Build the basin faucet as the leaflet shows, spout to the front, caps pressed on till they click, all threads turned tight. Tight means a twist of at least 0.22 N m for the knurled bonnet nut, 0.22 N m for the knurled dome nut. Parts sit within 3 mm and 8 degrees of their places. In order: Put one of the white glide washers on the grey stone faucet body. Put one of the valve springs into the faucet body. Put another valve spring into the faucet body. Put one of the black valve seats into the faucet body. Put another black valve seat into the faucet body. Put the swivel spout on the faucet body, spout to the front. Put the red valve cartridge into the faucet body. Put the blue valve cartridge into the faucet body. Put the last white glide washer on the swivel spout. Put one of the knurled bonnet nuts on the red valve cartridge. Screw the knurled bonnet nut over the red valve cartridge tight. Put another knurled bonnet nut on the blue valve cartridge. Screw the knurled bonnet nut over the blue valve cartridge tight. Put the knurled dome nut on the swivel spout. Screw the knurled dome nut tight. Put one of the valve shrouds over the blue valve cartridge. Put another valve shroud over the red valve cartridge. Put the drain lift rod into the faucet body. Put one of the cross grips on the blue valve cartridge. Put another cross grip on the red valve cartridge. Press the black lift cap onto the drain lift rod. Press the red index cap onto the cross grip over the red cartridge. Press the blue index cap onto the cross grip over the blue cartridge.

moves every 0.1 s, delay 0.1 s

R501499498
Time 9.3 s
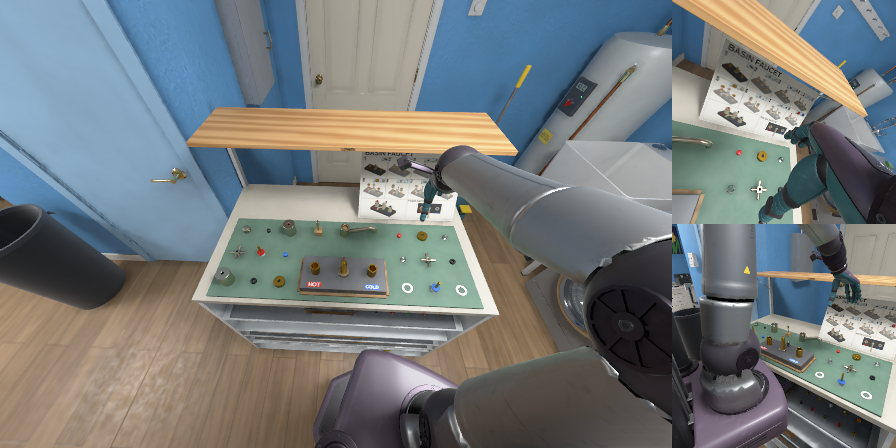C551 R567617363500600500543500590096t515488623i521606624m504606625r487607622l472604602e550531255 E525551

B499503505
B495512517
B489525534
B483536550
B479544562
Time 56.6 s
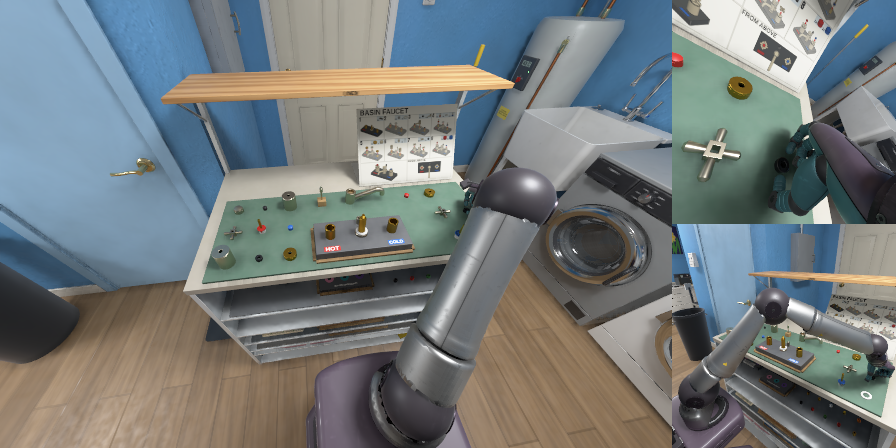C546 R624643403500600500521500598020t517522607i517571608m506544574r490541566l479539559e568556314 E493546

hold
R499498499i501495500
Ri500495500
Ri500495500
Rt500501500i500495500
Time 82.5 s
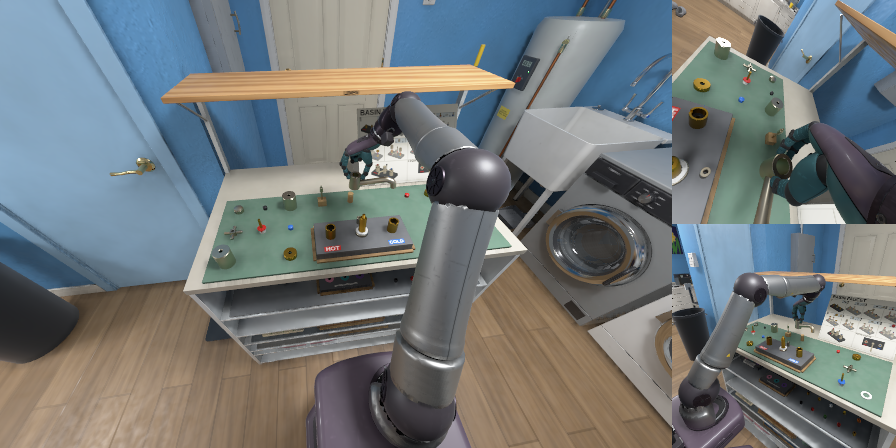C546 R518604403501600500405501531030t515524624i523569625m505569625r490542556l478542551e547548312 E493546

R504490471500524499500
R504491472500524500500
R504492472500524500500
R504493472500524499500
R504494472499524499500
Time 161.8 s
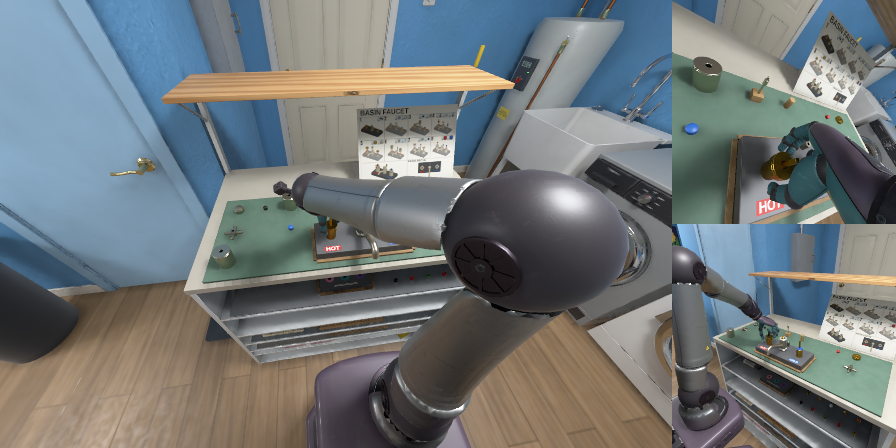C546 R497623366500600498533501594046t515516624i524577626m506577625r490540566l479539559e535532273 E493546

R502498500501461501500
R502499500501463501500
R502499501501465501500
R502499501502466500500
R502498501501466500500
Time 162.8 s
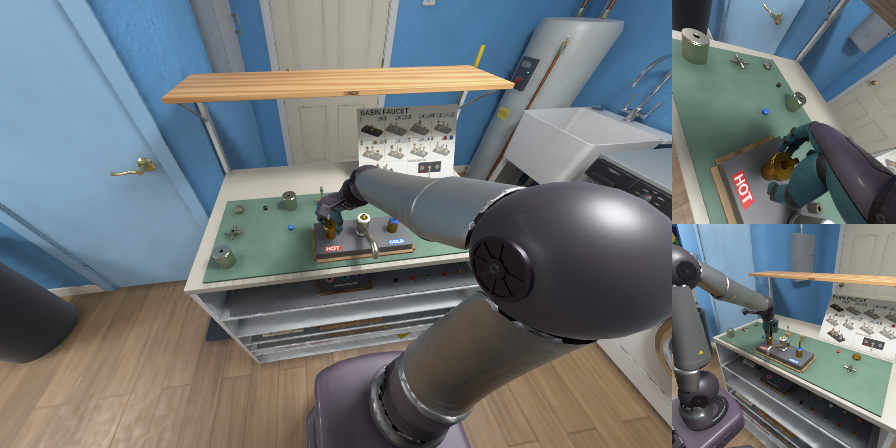C546 R498623365501600500430501571046t515516624i524577626m506577625r490540566l479539559e539532272 E493546

R501499499500431501500
R502500500499428501500
R502500500499427501500
R502500500499427500500
R503500500500443500500
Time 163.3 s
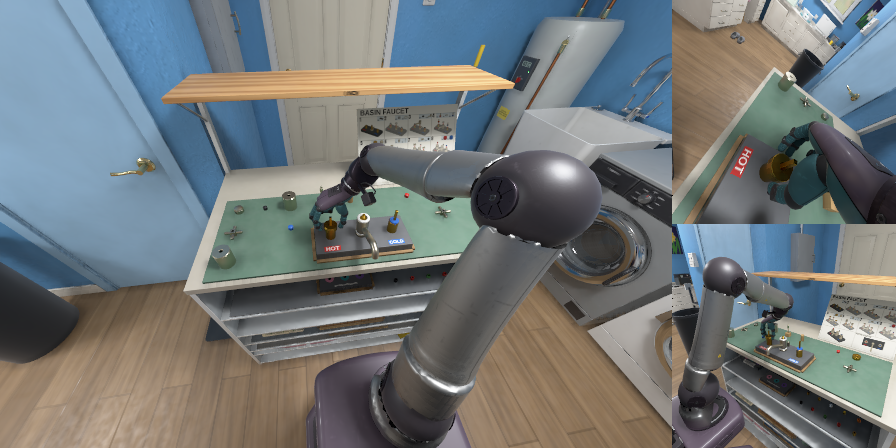C546 R497623365500600500401500485046t515516624i524577626m506577625r490540566l479539559e551540295 E493546

R502501499500466499500
R502500499
hold
hold
hold
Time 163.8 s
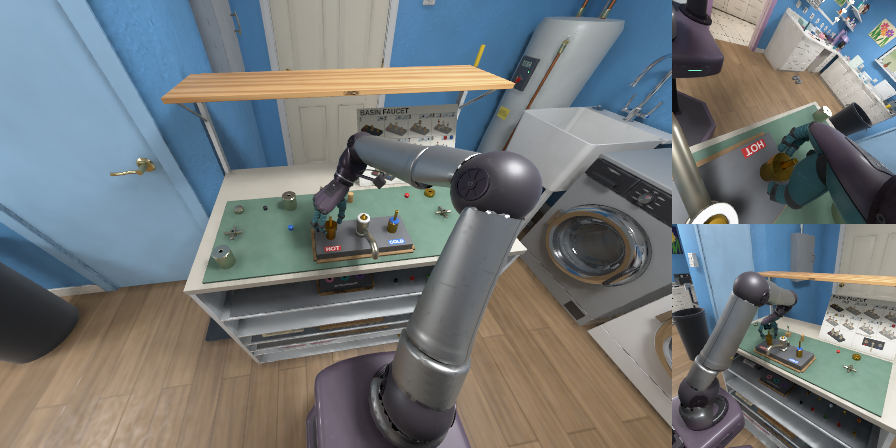C546 R498623365500600500420500439046t515516624i524577626m506577625r490540566l479539559e553547308 E493546

Rt500508500i500494500m500495500
Rt500510500
R500500499500501500500t500505500i500494500m500495500
Rt500499500m500499500
R500500499500502500500t501516496i499491498m500492497r500500499l500500499
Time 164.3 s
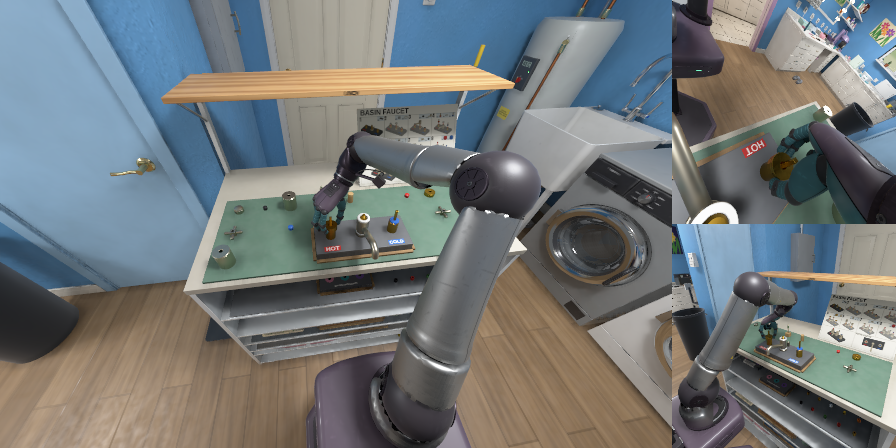C546 R498623365500600500420500440036t515521625i524572626m506573626r490540566l479539559e553547309 E493546

R501500499500505500500t503534488i498484495m499485494r500500497l500500497
R501499499500524500500t505544481i497478493m499479492
R500499498500546500500t505542482m499480493r500500497l501501497
R499499498500563501500i497478493r500500497l501501498
R499499498500571501500t505539484i498479494m500481493l501501498
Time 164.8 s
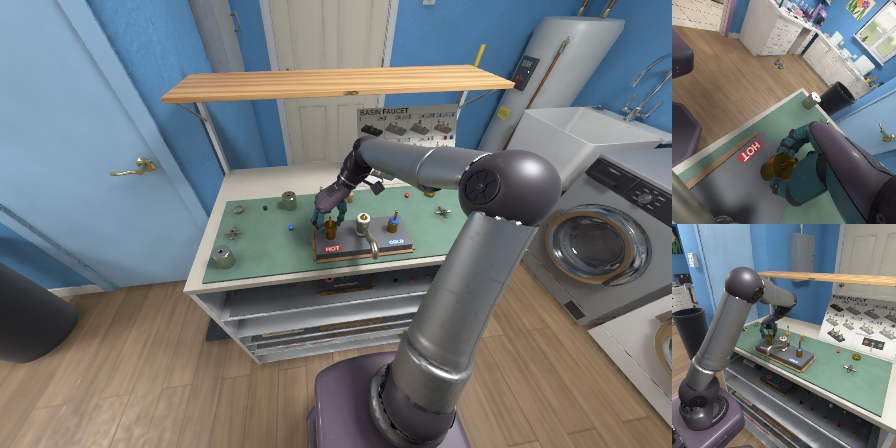C546 R498623365501600500406501467032t515524624i524570625m506571625r490540562l479540556e553544303 E493546

R499499499500573501500t505535487i498482495m500484494r500500497l500500498
R500499499501572500500t504531489i498485496m500486495l500500498
R500499499501564500500t504527492i497488497m500488497r500501497l500500498
R500499499501555500500t503523493i498489497m500490497l500501498
R500500499501549500500t503520495i498490498m500491498r500501498l500501498
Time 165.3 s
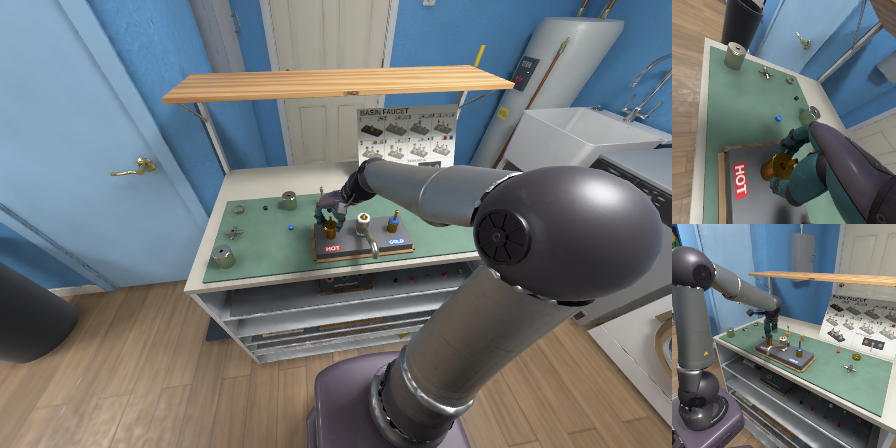C546 R497623365500600499420501560033t514523624i524570625m506572625r490540558l478541553e542533277 E493546

R500500499501543500500t503519495m500491497r500501498
R500499499501539500500t503521494i498489497m500490497
R500499499500535500500t503524493i498487496m500489496r500502499
R500499499500533500500t503527492i498485496m500487496
R500500500500534500500t504532489i498482495m500484494
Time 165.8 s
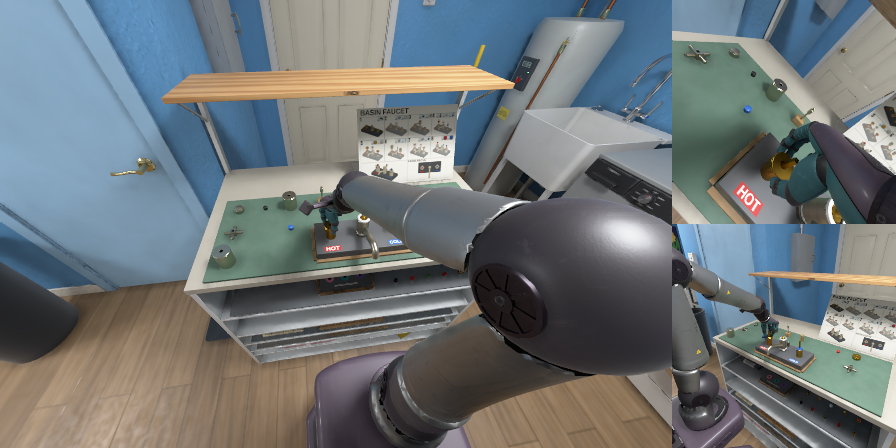C546 R497623365500600499467501594033t515524624i524571625m506572625r490542556l478541551e536532266 E493546

R500500500500536500500t504533488m500483494
R500499500500538499500
R501499500501539499500m499484494
R501499500501545499500t504531489
R501499500501555499500
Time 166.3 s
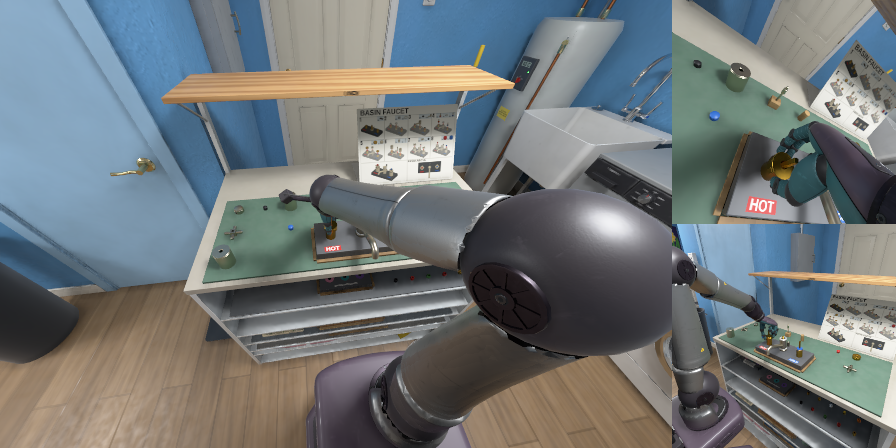C546 R497623365499600499518501598032t515524624i524571625m506572625r490543556l478541551e536532268 E493546

R501499501500564499500t503528491i498484496m500486496
R501499501500570499500t503527491
R502499501500572499500i498485496m500487496
R502499500500573499500t503527492
R502499500500573499500t503526492i498487497m500488496
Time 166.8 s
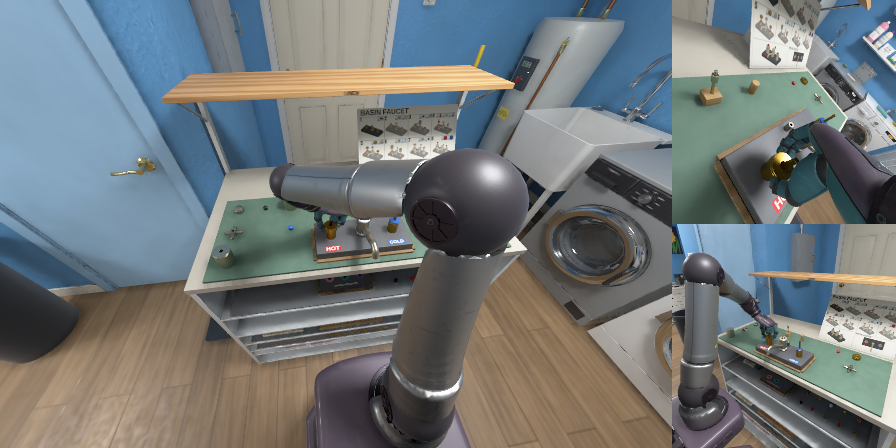C546 R497623366499600500589501546032t515523624i524570625m506572625r490543556l478541551e530535288 E493546

R502499499499574500500t503525492
R502499499499561500500
R502499499499539500500t502525493
hold
Rt502526492
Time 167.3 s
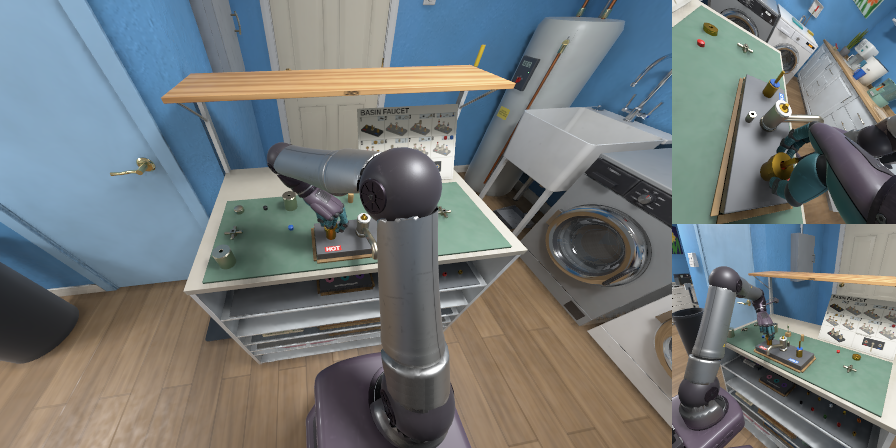C546 R498623366500600500593500464033t515523624i524570625m506571625r490543556l478541551e522544305 E493546

Rm500489496
R501499499
Rt502520495i498490498m500492498
Rt501507499i499497499m500497499
R501499499500499500500t500499500i500501500m500501500
Rt500497500i500503500m500503500
R501499499500498500500t500496500i500505500m500505500
Rt500494500i500506500m500506500r500498504l500500503
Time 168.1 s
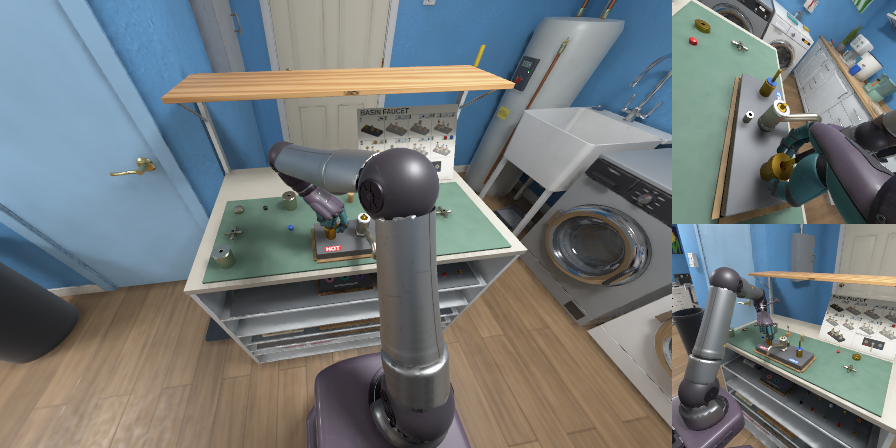C546 R498623366500600500593500463037t515520624i524572625m506573625r490543556l478541551e521545306 E493546

R501500499500495500500t500496500i500504500m500503500r500499504l500499503
R501500499500476500500t500498500r500498507l501498506
R501500499500454500500e513484474
R500499499500437501500r500499505l500500503
R500498498501430500500t500501500r500500502l500500502
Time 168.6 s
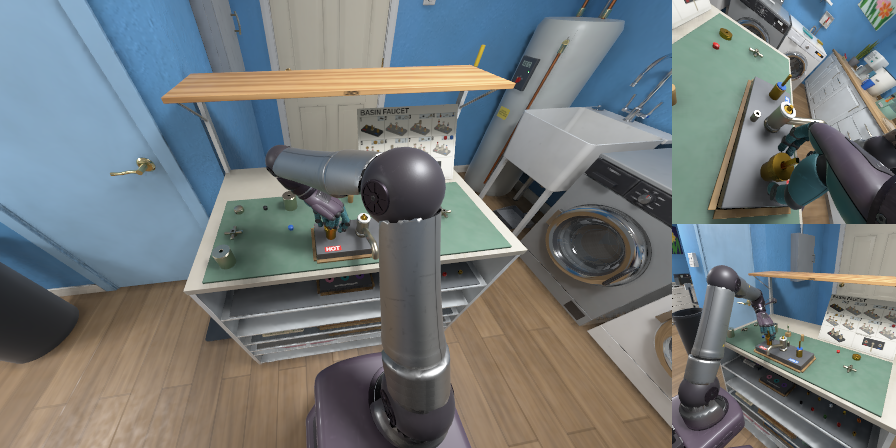C546 R498623366500600500599500484047t515516624i524578625m506578625r490540563l479539557e523542303 E493546

R500498499501427500500r500500502
R500499498501427500500
R501499498501427500500l500500501
R501499498501430500500
R501498498501438500500
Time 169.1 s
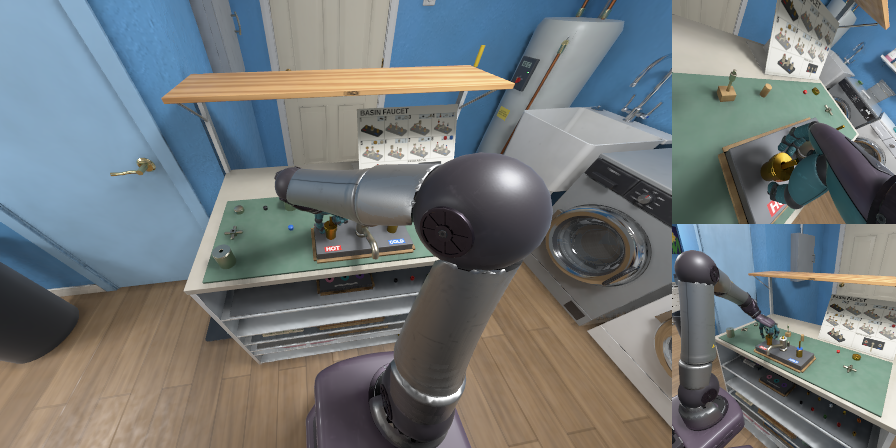C546 R497623366499600499566501575046t515516624i524578625m506578625r490540566l478539559e532534282 E493546

R501498498501449500500
R502498499501457501500
R502499499501461501500
R502498500502463501500
R502498500502465501500
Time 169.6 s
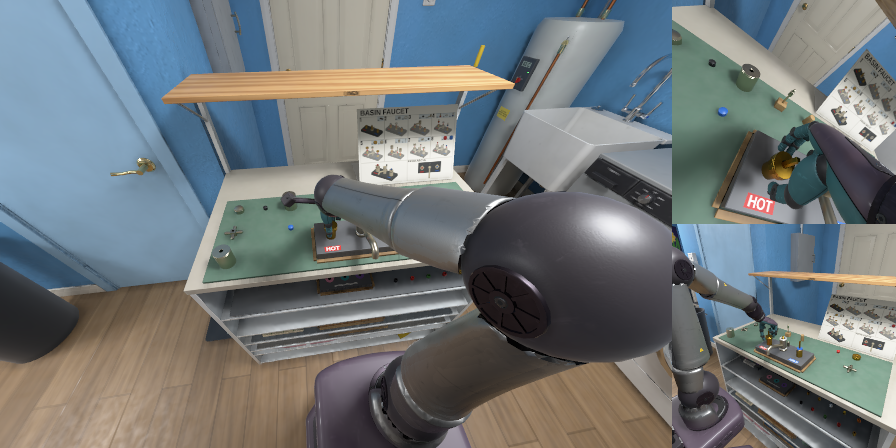C546 R497623365500600498497502600046t515516624i524578625m506578625r490540566l478539559e536532267 E493546

R502498501501466501500
R502499501501467500500
R501499501501464500500
R501499500501459501500e512502521
R501499500501455501500
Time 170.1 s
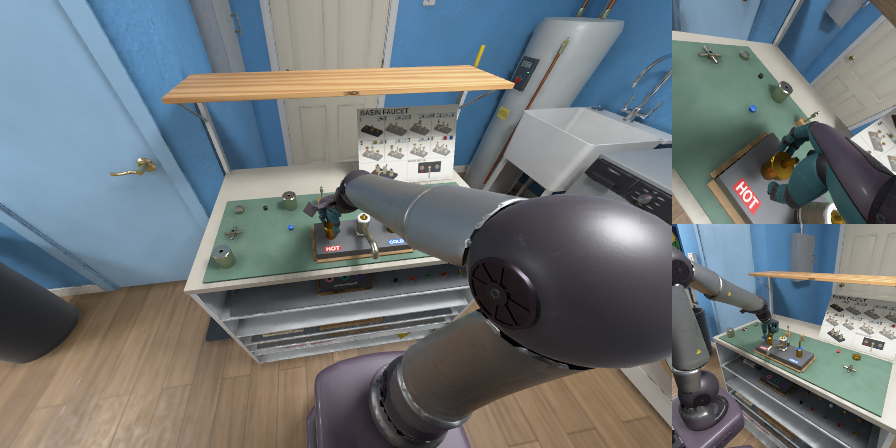C546 R497623365501600499450501587046t515516624i524578625m506578625r490540566l478539559e536532268 E493546

R501499500500448501500
R500498500500439501500
R501499500500432501500
R502499500500428501500
R503500499500427501500
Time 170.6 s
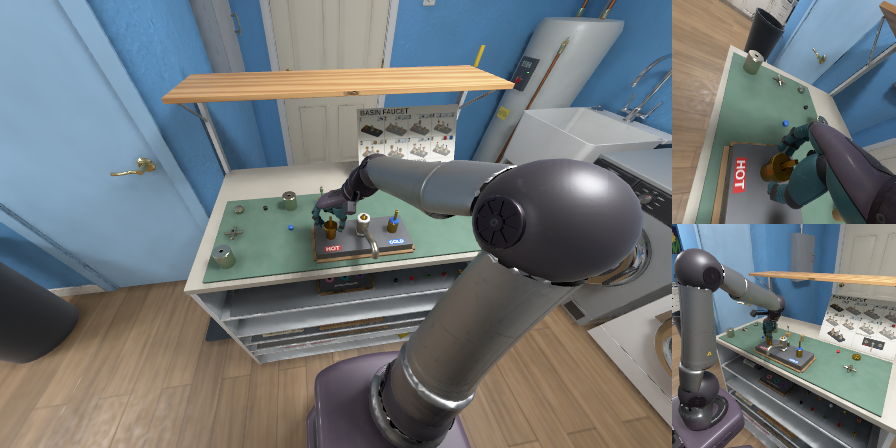C546 R497623365501600500404501528046t515516624i524578625m506578625r490540566l478539559e546535284 E493546

R502500499500426500500
R502500500500441500500
R502500500499463499500
R502500499499484499500
hold
